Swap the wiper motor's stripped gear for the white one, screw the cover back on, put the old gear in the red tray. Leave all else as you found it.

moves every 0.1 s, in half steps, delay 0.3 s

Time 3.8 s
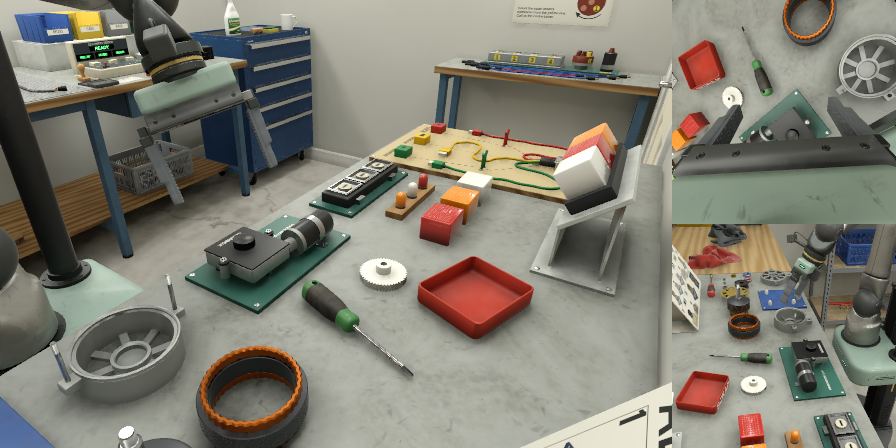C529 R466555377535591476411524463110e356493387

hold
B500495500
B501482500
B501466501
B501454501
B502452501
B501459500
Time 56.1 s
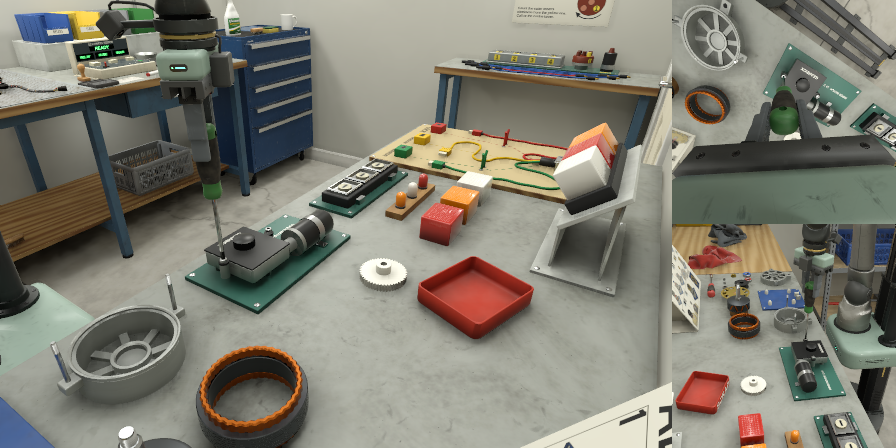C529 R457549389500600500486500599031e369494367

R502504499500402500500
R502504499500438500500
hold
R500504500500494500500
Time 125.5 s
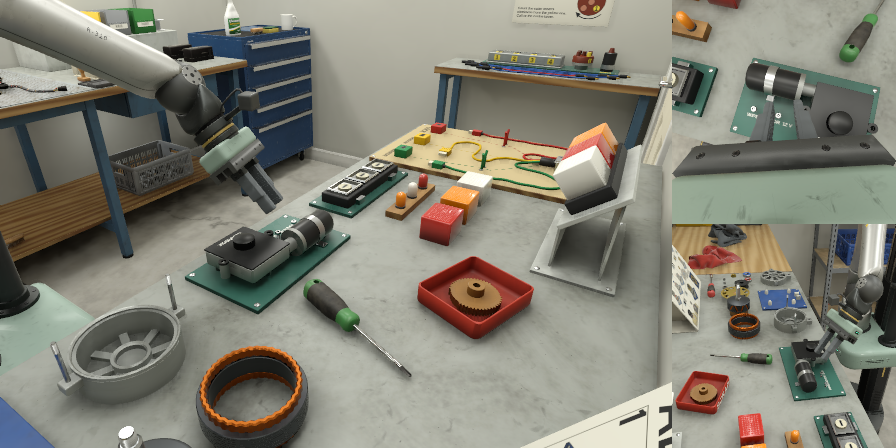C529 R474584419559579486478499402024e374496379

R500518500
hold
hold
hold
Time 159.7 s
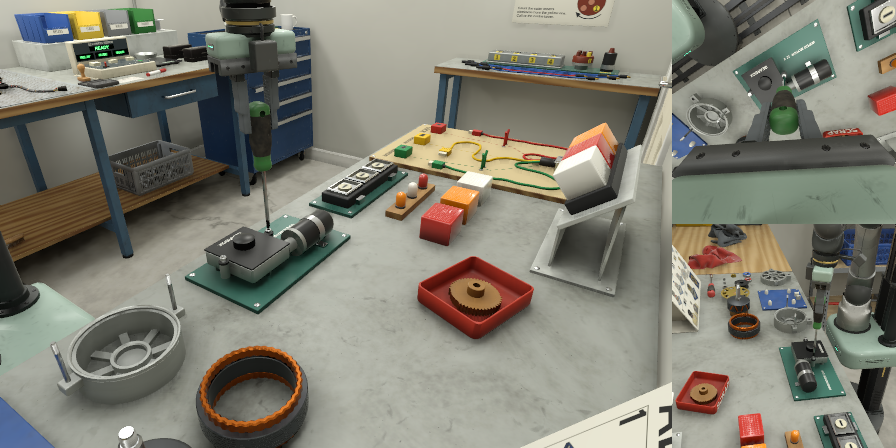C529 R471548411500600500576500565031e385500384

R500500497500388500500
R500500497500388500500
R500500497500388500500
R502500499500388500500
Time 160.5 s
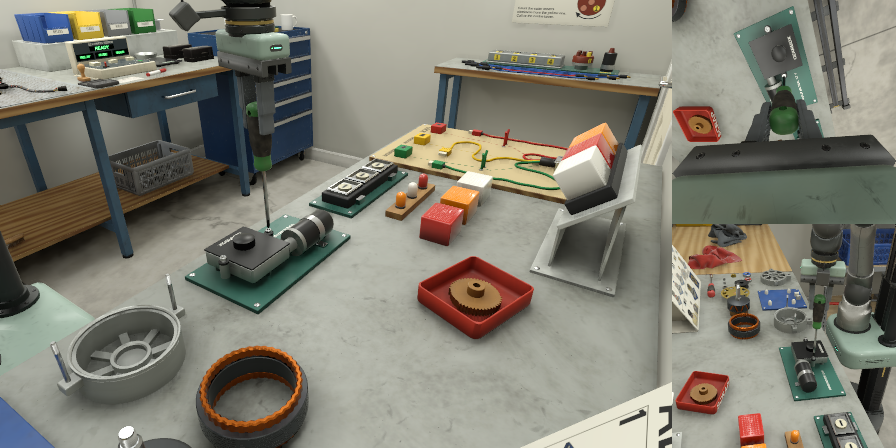C529 R471548410500600500425500566031e387500378

R501500502499388498500
R502500499500388500500
R501502502500396500500
R501508502500436500500
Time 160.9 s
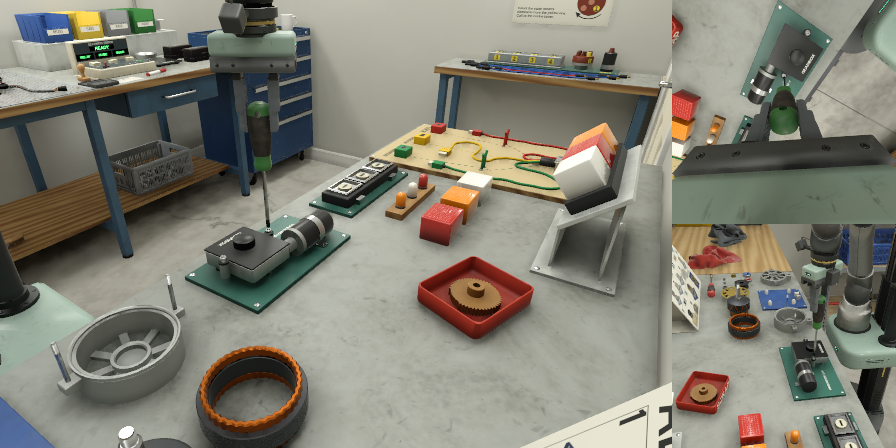C529 R472548410500600500401500487031e388500378

R500512500500486500500
R500508500502544499500
R499504498500590500500
R498504501500610500500
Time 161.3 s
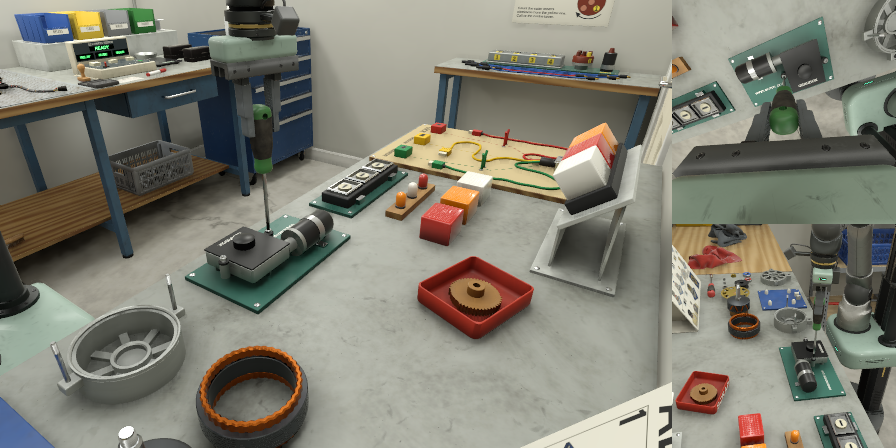C529 R472549410500600500425500433031e389500376

R498504501500614500500
R498504501500614500500
R500504500500614500500
R498504501500614500500
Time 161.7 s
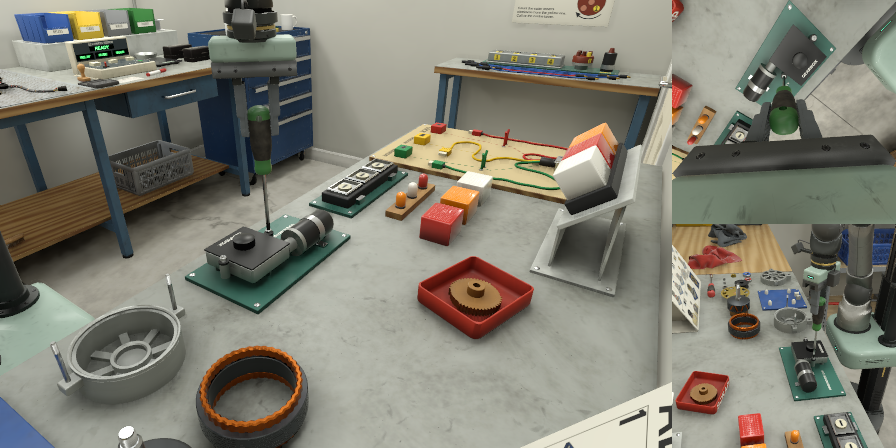C529 R471549410500600500400500493031e388500377

R498504501500614500500e493500515
R500504503500614500500
R500504503500614500500
R501504502500614500500
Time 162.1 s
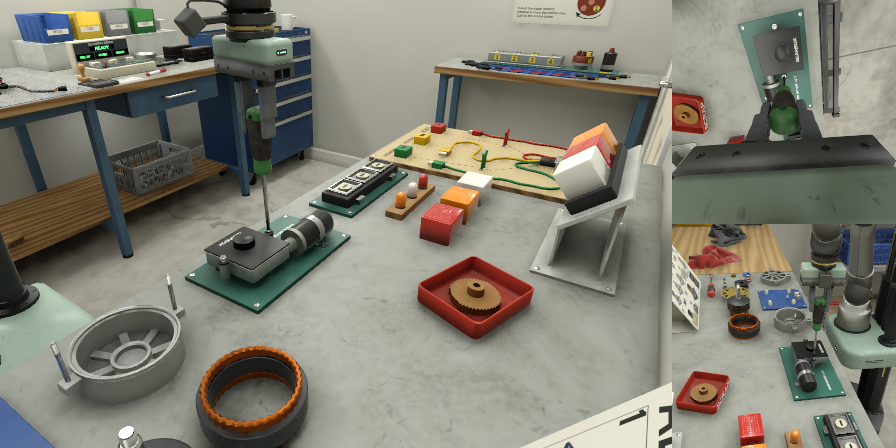C529 R471549410500600500429500570031e387500378

R501504502500616500500
R501504502500616500500
R501504502500614500500
R501504502500614500500
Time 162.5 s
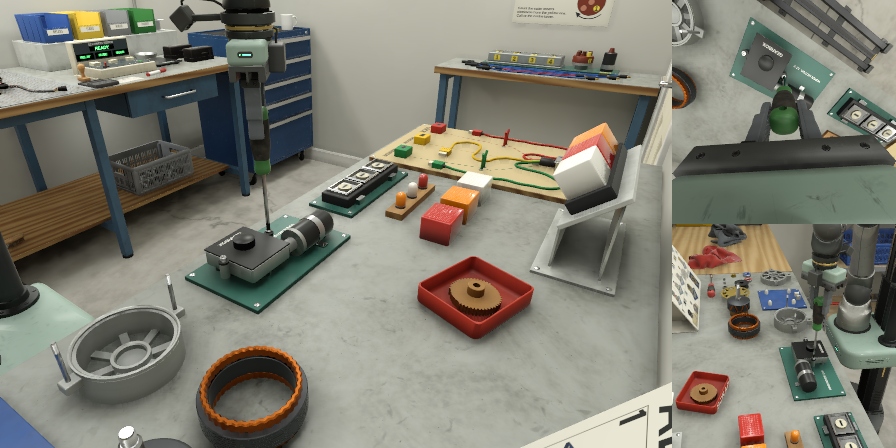C529 R471549410500600500506500600031e386500381

R502504503500614500500
R503504500498614501500e498502518
R503504500500614500500
R503504500500614500500
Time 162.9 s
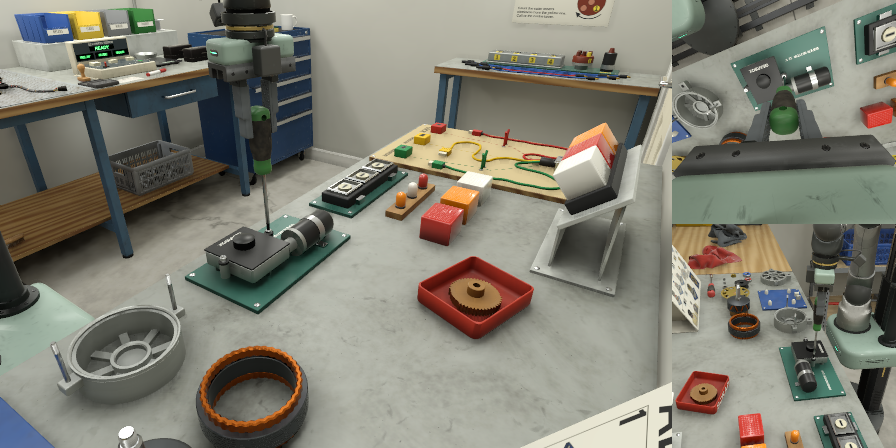C529 R471549411500600501580499560031e385500382

R503504500500614500500
R503504500498614501500
R502504499500606500500
R502504499500568500500
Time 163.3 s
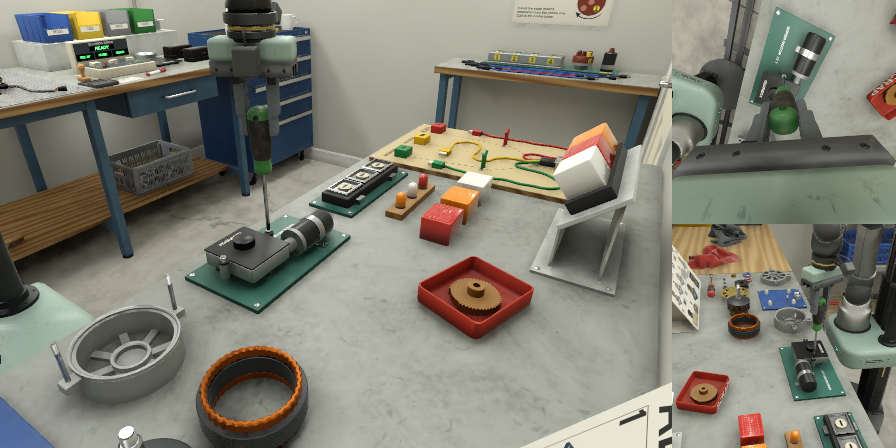C529 R471549411500600501598500479031e385500385

hold
hold
R500504500500502500500
hold
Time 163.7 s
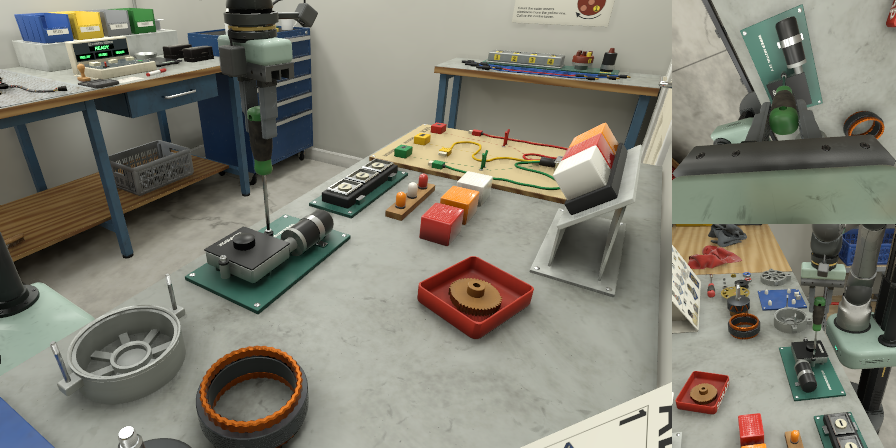C529 R472549411500600500568500427031e385501387

hold
R500496500
R500490500500494500500
R500490500500454500500
R498494501500410500500
R498498501500392500500
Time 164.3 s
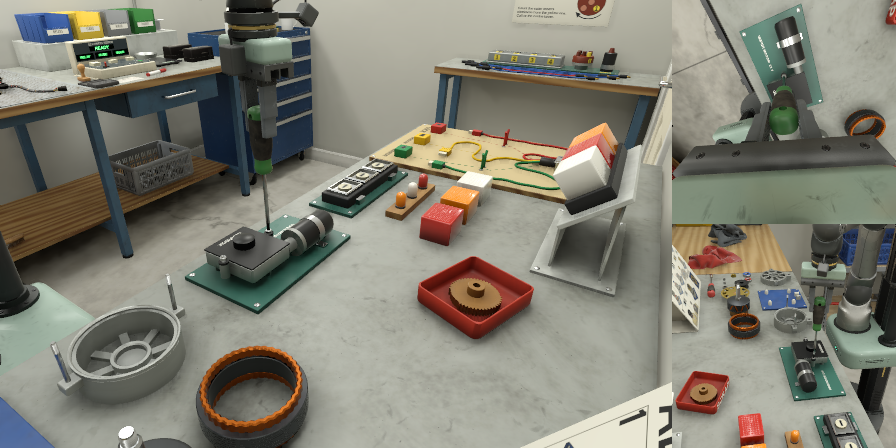C529 R472549411500600500568500427031e385501387

R497500500500390500500
R497500500500388500500e499500496
R497500500500388500500
R498500501500388500500
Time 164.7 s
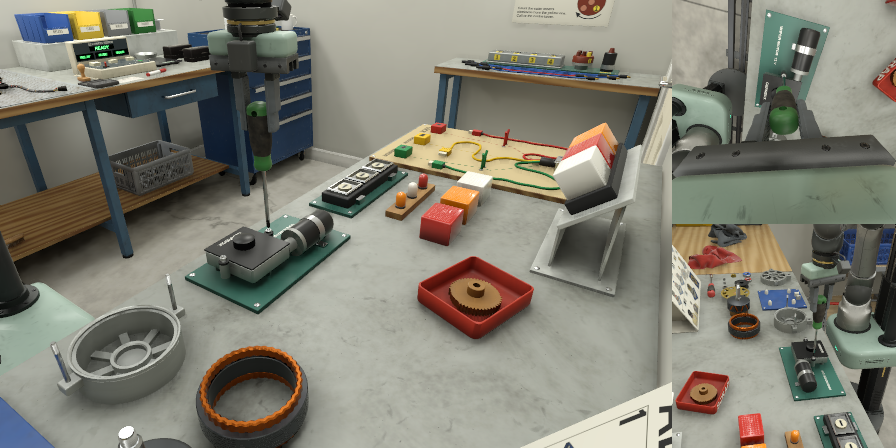C529 R471548411500600500599500485031e385501385

R499498498500388500500
R499498498500388500500
R499500498500388500500
R500500497500388500500
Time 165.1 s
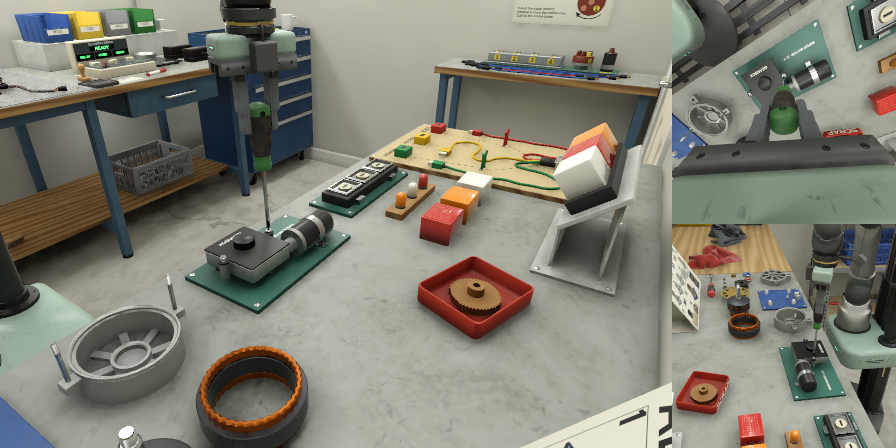C529 R471548411500600500576500565031e385500384

R500500497500388500500
R500500497500388500500
R500500497500388500500
R502500499500388500500
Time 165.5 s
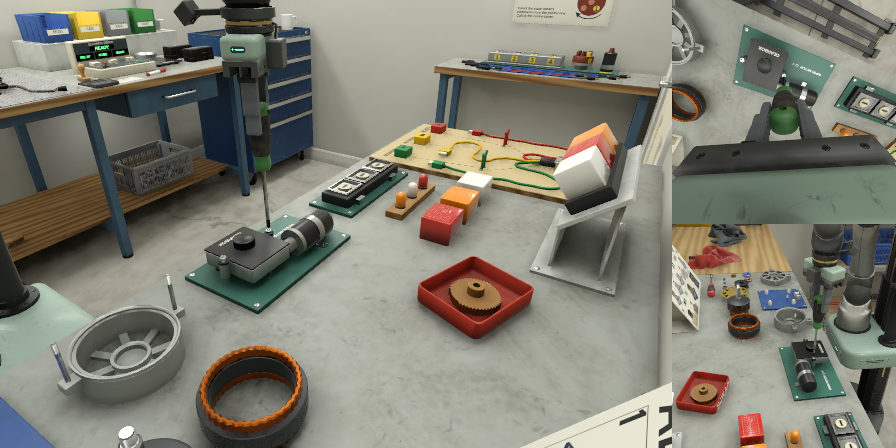C529 R471548410500600500501500600031e386500381

R502500499500388500500
R502500499500388500500
R502500499500388500500e502500499
R503500500500388500500
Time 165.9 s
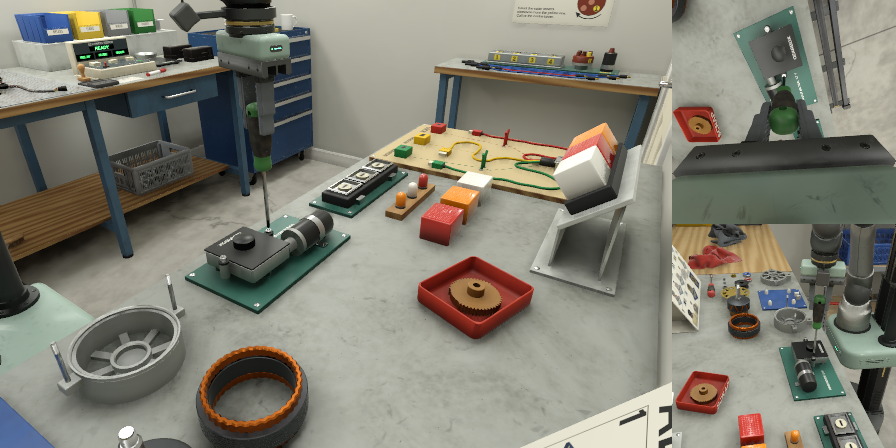C529 R471548410500600500425500566031e387500378

R501498502500388500500
R502500499500388500500
R501504502502396499500
R501508502502436499500
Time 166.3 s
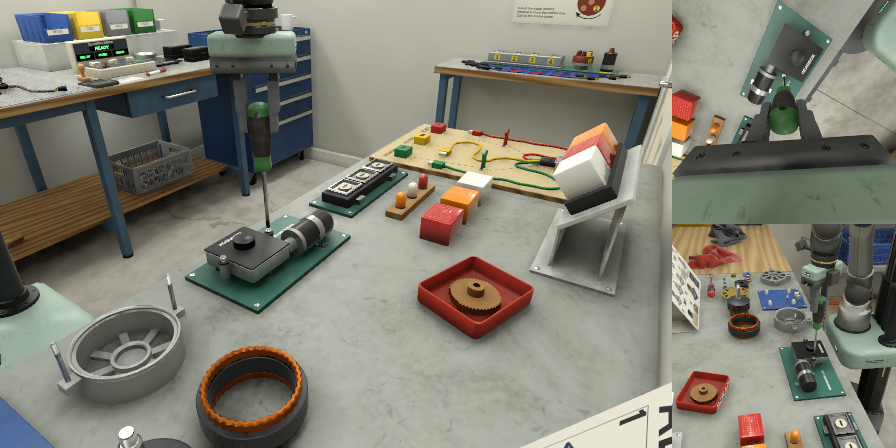C529 R472548410499600500401499487031e388500378

R500512500500486500500
R500508500500544500500
R499504498500590500500
R499504498500610500500
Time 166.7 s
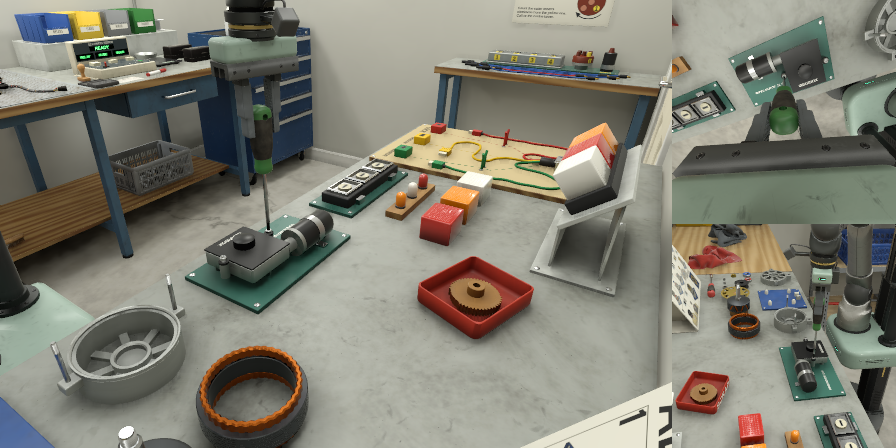C529 R472549410500600500425500433031e389500376

R498504501500614500500
R498504501500614500500
R498504501500614500500
R498504501500614500500
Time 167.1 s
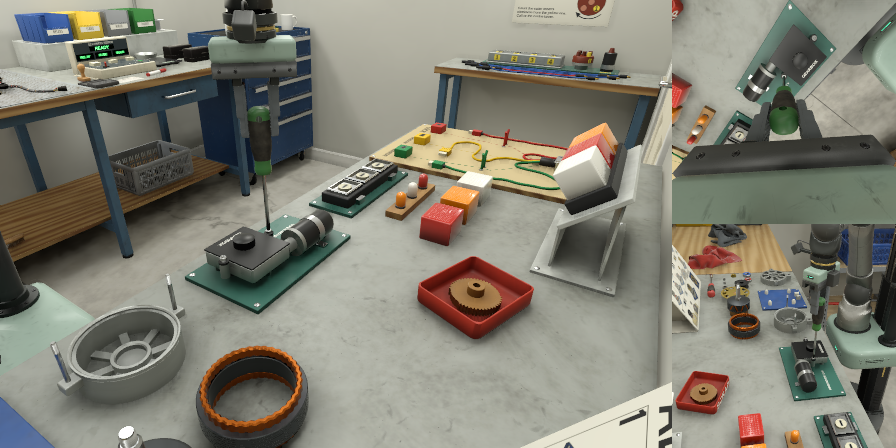C529 R471549410500600501400500492031e388500376

R500504503500614500500
R500504503500614500500e494502516
R501504502500616500500
R501504502500616500500
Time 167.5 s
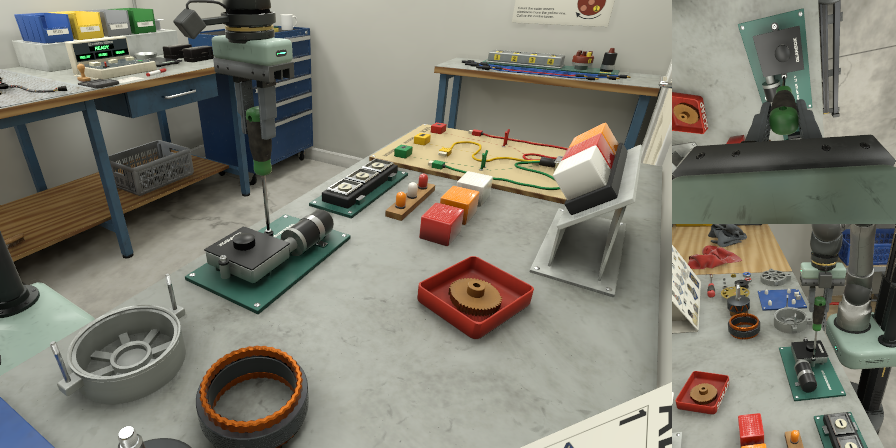C529 R471549410500600500429500570031e387500378

R501504502500614500500
R501504502500614500500
R501504502500614500500
R501504502500614500500
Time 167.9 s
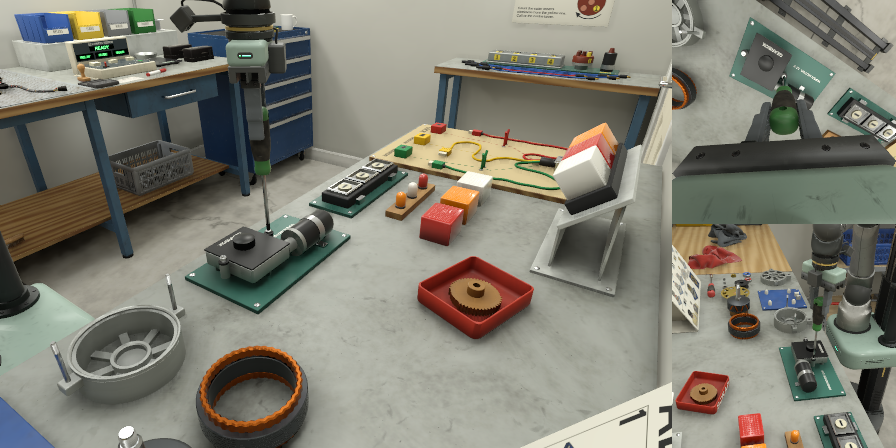C529 R471549410500600501507499600031e386500381

R502504503498614501500
R504504502498614501500
R503504500500616500500
R502504499500614500500e494500516
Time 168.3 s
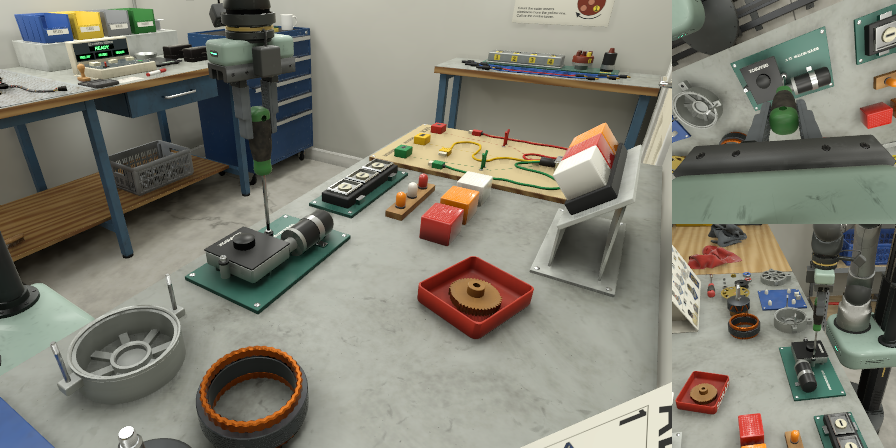C529 R471549411500600500580500561031e385500382

R503504500500614500500
R503504500498614501500
R502504499500608500500
R500504500500568500500
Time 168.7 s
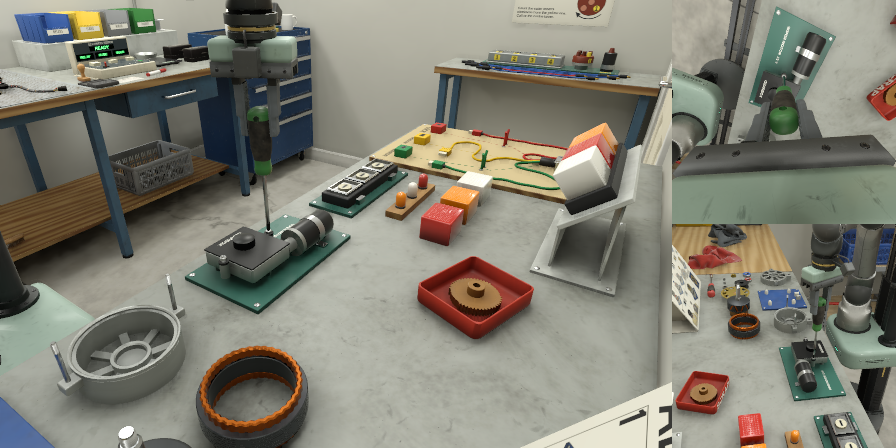C529 R471549411500600501598500480031e385501385

hold
hold
R500504500500502500500
hold
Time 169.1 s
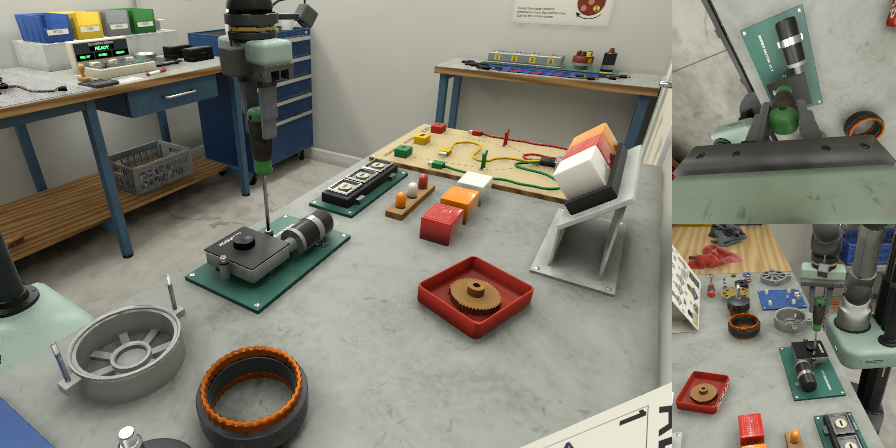C529 R472549411500600500568500427031e385501387

hold
R500496500
R500490500500494500500
R500490500500454500500
R498494501500410500500
R498498501500392500500
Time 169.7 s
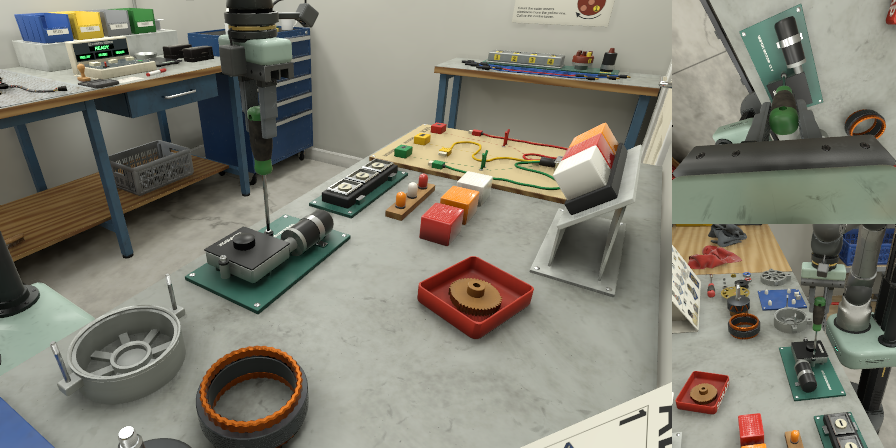C529 R472549411500600500568500427031e385501387

R497500500500388500500
R497500500500388500500
R497498500500388500500
R499500498500388500500
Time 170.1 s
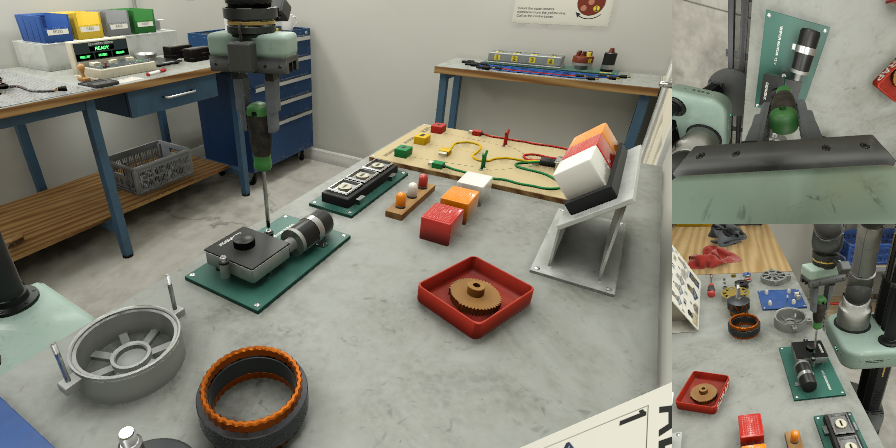C529 R471548411500600500599500485031e385501385

R499500498500388500500e500500497
R499500498500388500500
R497500500500388500500
R499500496500390500500
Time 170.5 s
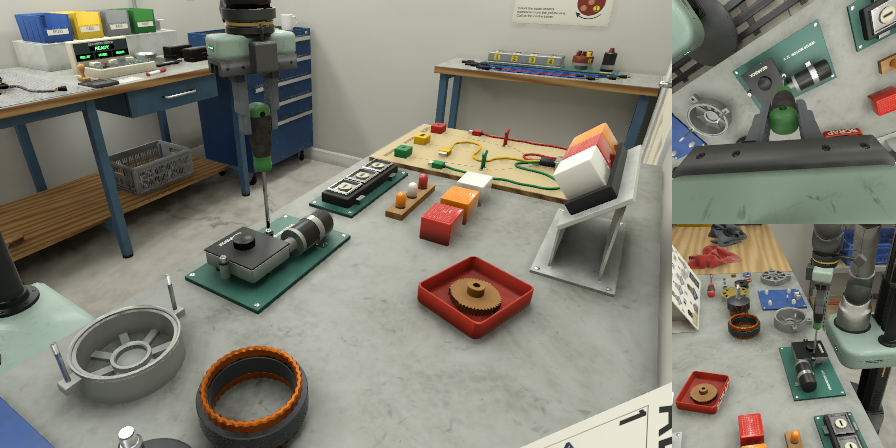C529 R471548411500600500576500565031e386500383

R500498497500388500500
R502500499500388500500
R502500499500388500500
R502500499500388500500
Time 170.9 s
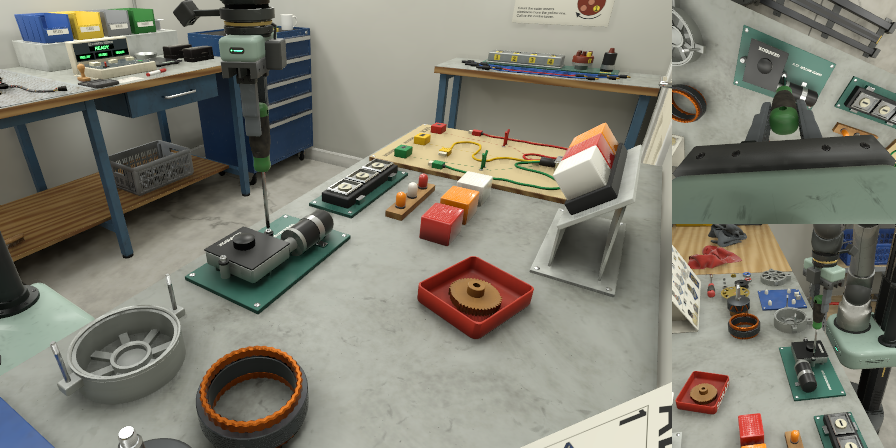C529 R471548410500600500501500600031e386500381

R502500499500388500500
R502500499499388498500
R502500499499388498500
R502500499500388500500
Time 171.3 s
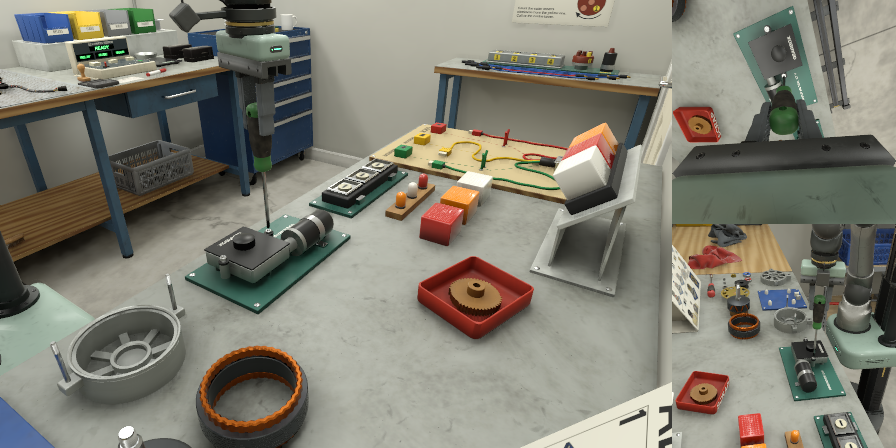C529 R471548410500600500425499566031e387500379

R503500500500388500500
R503500500500388500500e504502499
R501502502500396500500
R501502502500436500500
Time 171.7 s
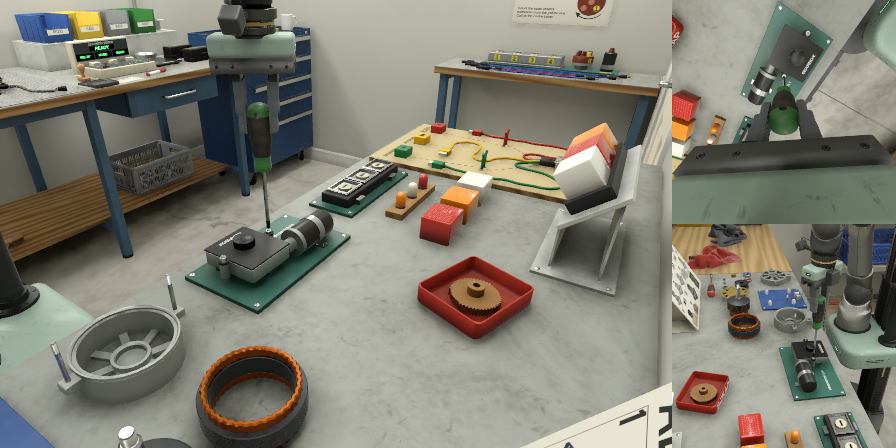C529 R472548410500600500401500487031e388500377

R502500499500478500500
R500498500
hold
hold
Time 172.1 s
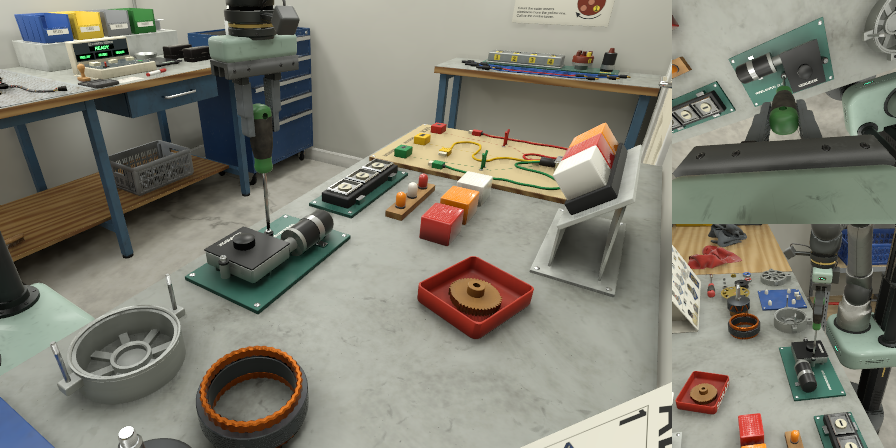C529 R472548410500600500426500433031e389500376

hold
R500506500
R500512500500506500500
R500510500500532500500
R499504498500562500500
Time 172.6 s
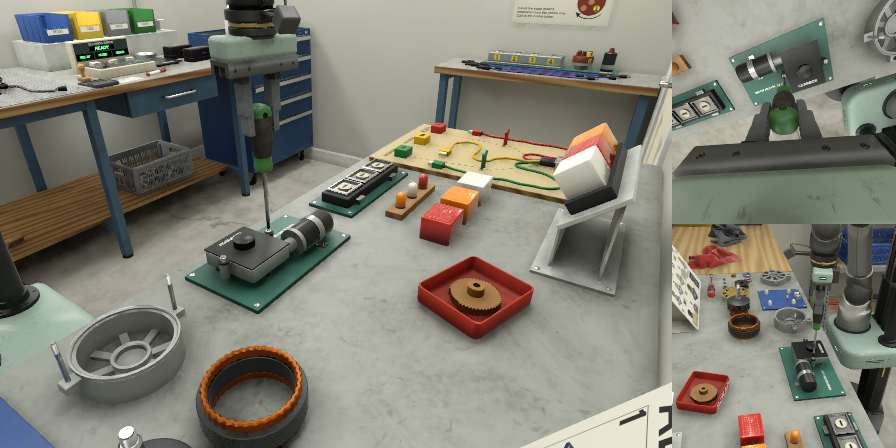C529 R472548410500600500426500432031e389500376

R500504500500576500500
R498504501500578500500
R498504501500578500500
R498504501500578500500
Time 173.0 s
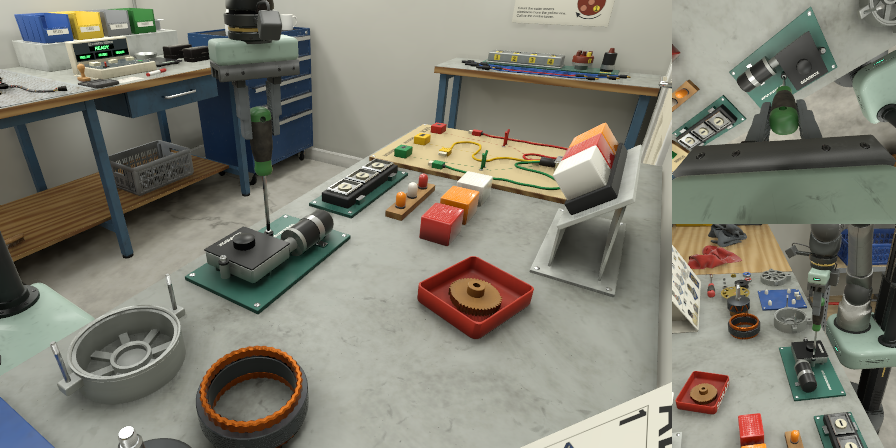C529 R472549410500600500409500459031e388500376

R500504500500578500500
R500504500500580500500
R498504501500580500500
R498504501500578500500
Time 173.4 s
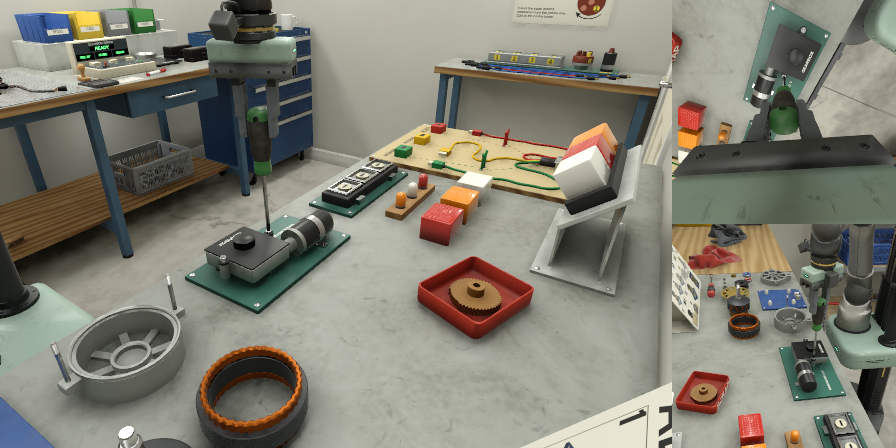C529 R471549410500600500401500516031e387500377

R498504501500578500500
R501504502500578500500
R501504502500578500500
R501504502500580500500
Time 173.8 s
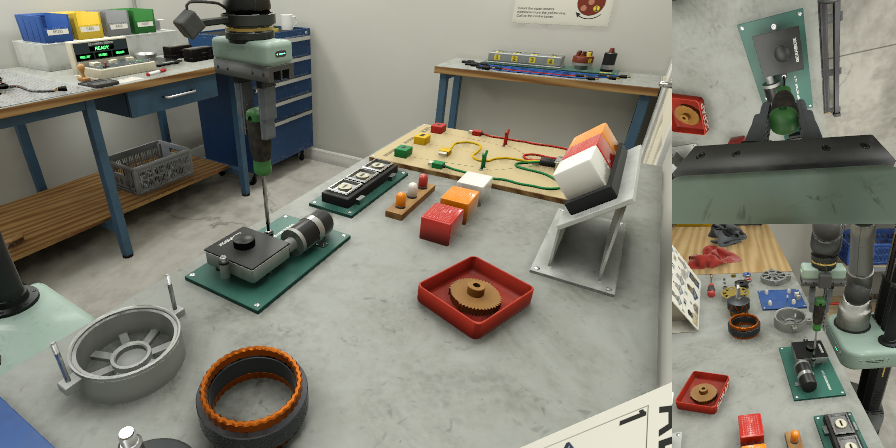C529 R471550410500600500427500569031e387500378

R501504502500580500500
R501504502500578500500e495500513
R501504502499578498500
R500504503499580498500
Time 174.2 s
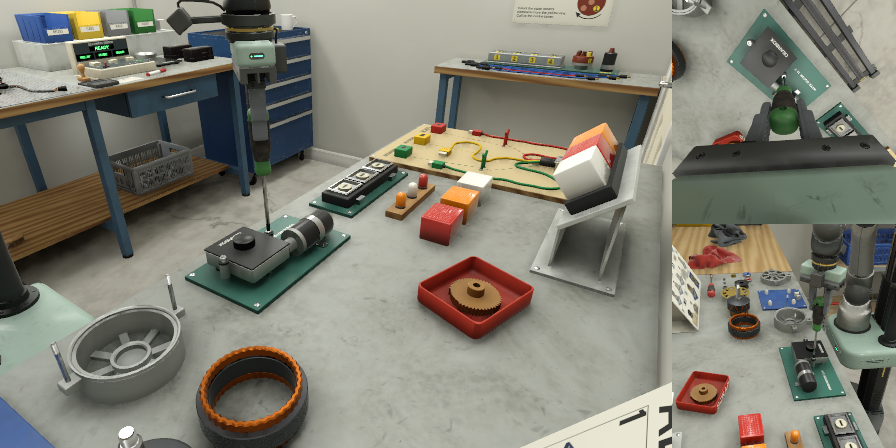C529 R471550410500600500478500598031e386500379

R501504502500580500500
R503504500500580500500
R503504500500582500500
R503504500500580500500
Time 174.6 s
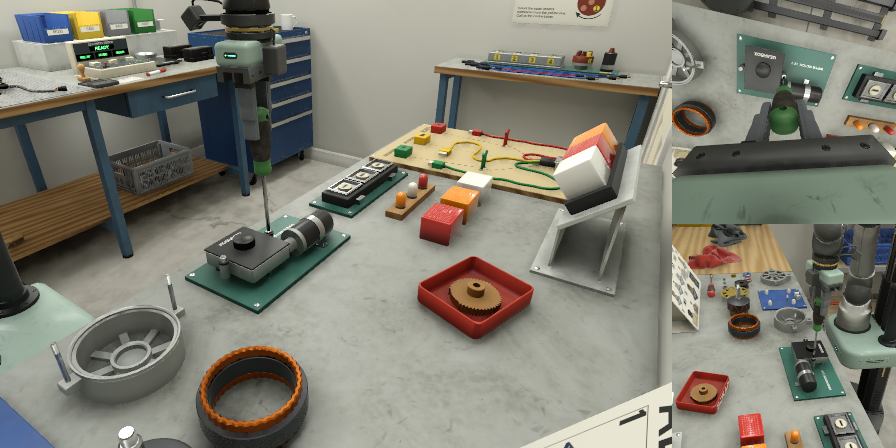C529 R471550411500600500536500593031e385500381

R500504500500562500500
R500504500500542500500
R500504500500534500500
R502504499498534501500
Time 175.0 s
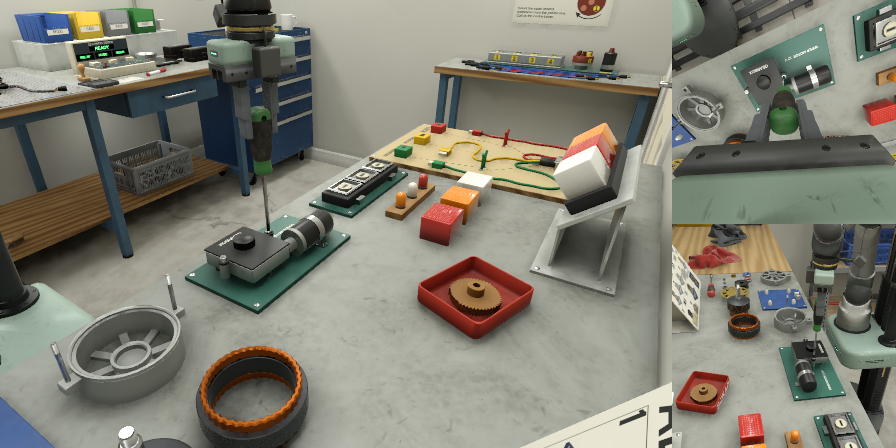C529 R471550411500600500579500561031e385500383

R500500500500494500500
hold
hold
hold
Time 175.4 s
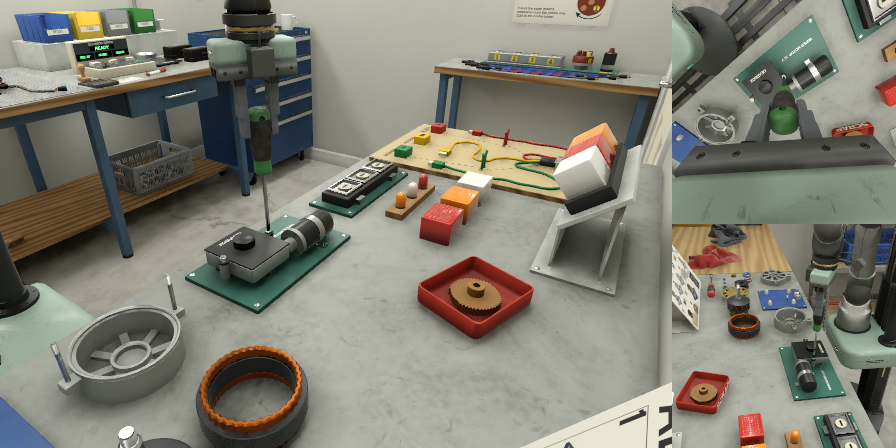C529 R471550411500600500588500547031e385500383

hold
R500486500
R500474500500496500500
R498476497500474500500
R495482493498448501500
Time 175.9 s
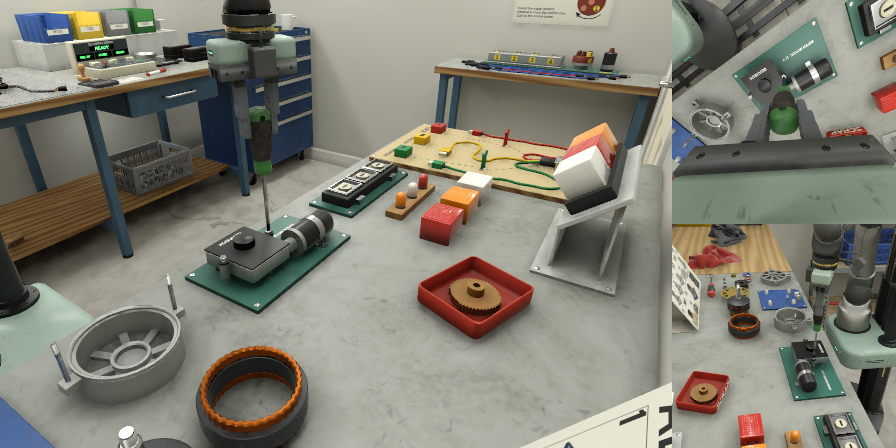C529 R471550411500600501585499552031e385500383

R492488486498422501500
R488492479500402500500
R486496473500394500500
R484500474500392500500
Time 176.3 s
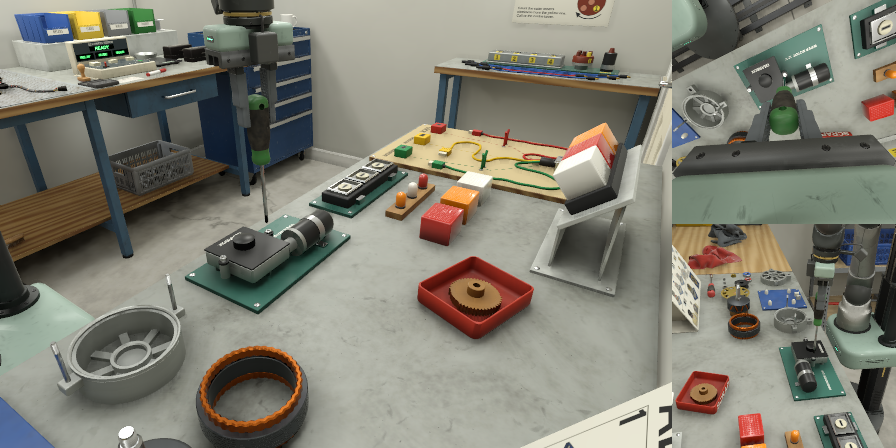C529 R470545410500600500573500569031e386500382

R484502474500392500500
R485500472500392500500
R485500472500394500500
R484500474500392500500
